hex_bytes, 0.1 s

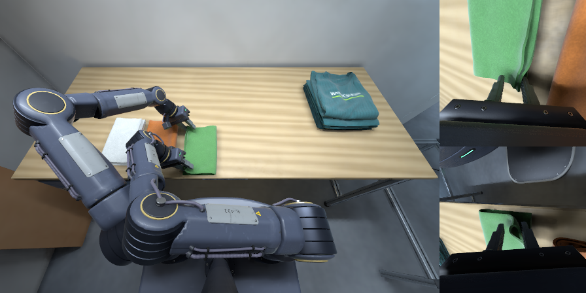R -137 650 271, 50 87 0, -87 50 0, 32. L -144 654 476, 47 88 0, -88 47 0, 32. Base. Head 0 60. Camera 1495, 0 87 50, 100 0 0

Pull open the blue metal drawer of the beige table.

8037F77D27F27FF801B4A8037FA7C97F27FF800B5C800800800800800
